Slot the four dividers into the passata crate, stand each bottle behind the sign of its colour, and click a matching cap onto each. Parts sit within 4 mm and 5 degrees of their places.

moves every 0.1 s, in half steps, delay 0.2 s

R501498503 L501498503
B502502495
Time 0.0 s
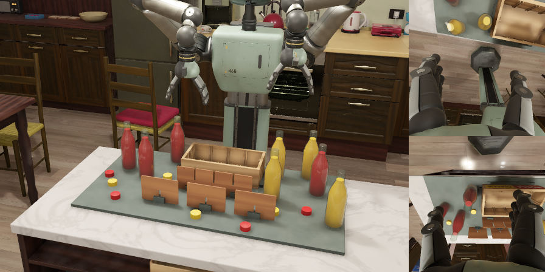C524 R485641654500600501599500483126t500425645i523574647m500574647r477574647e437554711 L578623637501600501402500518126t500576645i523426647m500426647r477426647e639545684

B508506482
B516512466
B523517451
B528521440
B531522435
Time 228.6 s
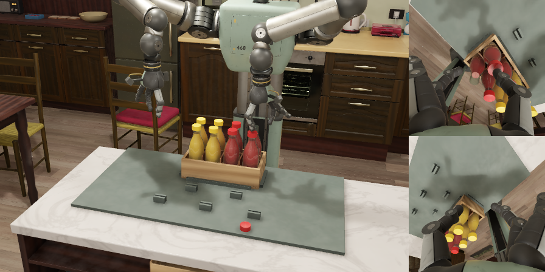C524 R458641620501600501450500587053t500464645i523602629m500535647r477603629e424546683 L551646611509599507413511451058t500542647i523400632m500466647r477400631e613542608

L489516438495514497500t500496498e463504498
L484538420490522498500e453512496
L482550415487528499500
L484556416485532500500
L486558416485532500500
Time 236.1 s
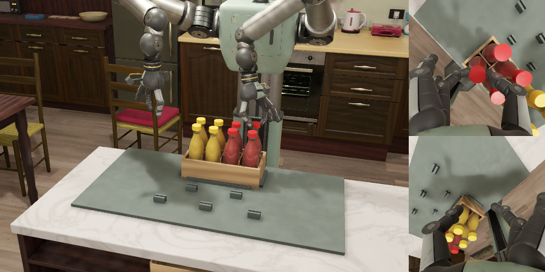C524 R458640620501600500450500587053t500464645i523602629m500535647r477603629e424546683 L548652622518595475413504452025t500524644i523423645m500481646r477422645e585535616

hold
hold
L501502503t500477491m500535482
L501504503t500492498m500513496
L504504502t500501500m500500501
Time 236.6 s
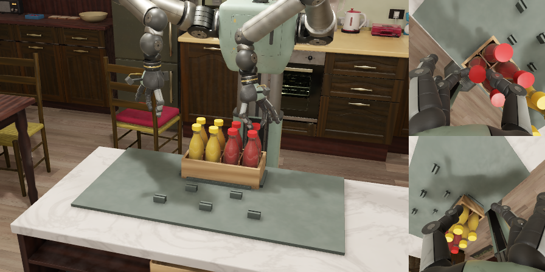C524 R458640620501600500450500587053t500464645i523602629m500535647r477603629e424546683 L548653622518595475413504452025t500524644i523423645m500481646r477422645e585535616

L504502502m500499500
L504500502t500501500
L504496502m500500499
L504484502t500502500m500498500
L505472504501500498500t500507500i500492496m500492499r500492496
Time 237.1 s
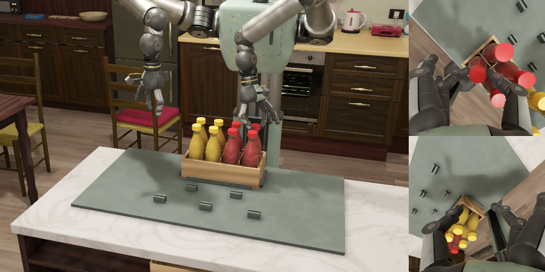C524 R458640620501600500450500587053t500464645i523602629m500535647r477603629e424546683 L548654622518595475413504452030t500526644i523423645m500479647r477422645e585536616

L514472513504496491500t500513500i500484491m500486499r500486492
L526478521507494485500t500510501i500483491m500489500r500486492
L532490526t500506501i500484489r500487492e502490505
L534500527t500501501i500489492m500498501r500490493
L526510516t500499500i500493494r500492494
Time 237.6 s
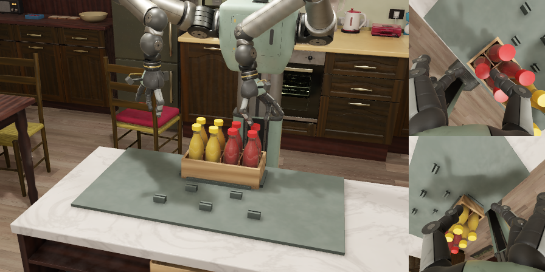C524 R458640620501600500450500587053t500464645i523602629m500535647r477603629e424546683 L552648626525594478414511450053t500537645i523405636m500466646r477408637e586532618

L514516509503500499500r500493495
L507522503t500498500i500499499r500495496
L505530503
L507534503t500499501
L511538505i500496497
